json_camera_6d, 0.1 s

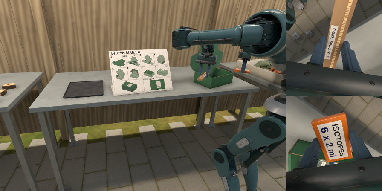R 674 -174 1159, -2 91 42, -50 36 -79, 54. L 374 -129 1056, -1 91 41, -83 -23 50, 29. Base. Camera 475, 1 -91 -42
{"right": {"position": [0.674, -0.174, 1.159], "rotation": [0.868, 0.223, -0.443, -0.496, 0.356, -0.792], "gripper": 0.054}, "left": {"position": [0.374, -0.129, 1.056], "rotation": [-0.553, 0.337, -0.762, -0.833, -0.233, 0.501], "gripper": 0.029}, "base": [0.000, 0.000, 0.000]}

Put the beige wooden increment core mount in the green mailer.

{"right": {"position": [0.673, -0.175, 1.158], "rotation": [0.868, 0.223, -0.443, -0.496, 0.356, -0.792], "gripper": 0.048}, "left": {"position": [0.374, -0.129, 1.056], "rotation": [-0.553, 0.337, -0.762, -0.833, -0.233, 0.502], "gripper": 0.023}, "base": [-0.005, -0.022, 0.007]}
